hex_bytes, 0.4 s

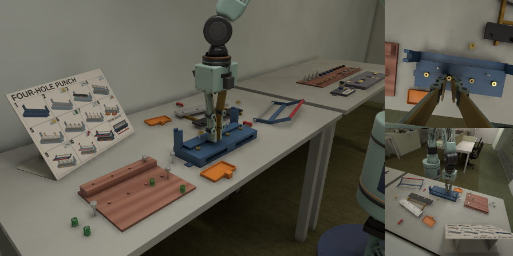R 75 419 943, 0 100 0, 70 0 71, 14. Base. Camera 486, 0 39 92, 100 0 0

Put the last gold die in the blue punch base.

7FC7FF86C800800800EFE800800800
